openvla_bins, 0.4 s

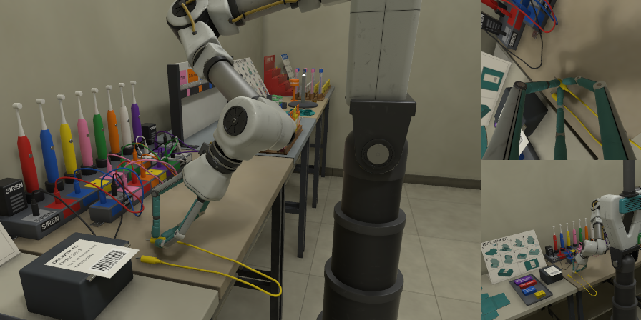R -154 147 716, -58 70 41, 77 64 -2, 8, tips 0 -8 198, 11 5 199, -11 4 199. Base. Camera 391, -1 -95 -31

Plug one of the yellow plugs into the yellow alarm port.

129 98 179 125 134 117 0 128 125 129 130 131 129 125 131 129 128 128 128
